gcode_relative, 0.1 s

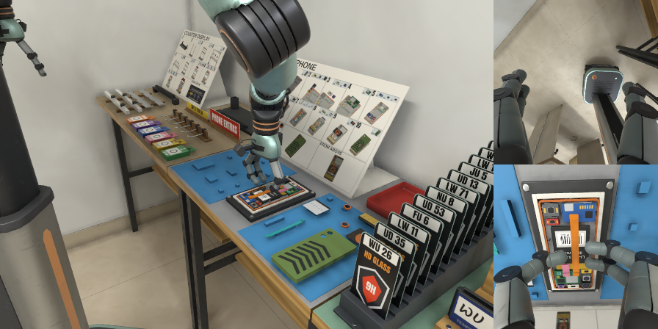R 232 -431 819, 0 1 -100, 74 67 1, 21, tips 0 -19 129, 12 19 130, -12 19 130. L 469 332 1028, 0 0 -100, 0 -100 0, 126, tips 0 75 145, 12 -74 147, -12 -74 147. Base. Camera -541 -486 1283, 88 11 -46, 12 -99 0

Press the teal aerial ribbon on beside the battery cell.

T1 G91 G1 X0.0 Y-0.3 Z0.5 A0.0 B0.0 C0.0 S21.4
